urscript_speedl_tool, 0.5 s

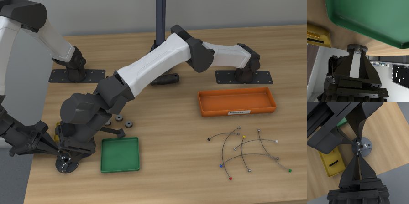R -272 737 455, 58 81 -10, -18 1 -98, 5. L -227 756 449, -66 71 -24, 34 0 -94, 20. Camera 777, -1 76 65, 100 1 0

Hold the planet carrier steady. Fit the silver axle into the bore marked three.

speedl(in_tool([-0.010, 0.000, 0.013, 0.01, 0.01, 0.01]), a=5) # right
rq_move(241) # right
speedl(in_tool([0.000, 0.000, 0.000, 0.00, 0.00, 0.00]), a=5) # left
rq_move(222) # left
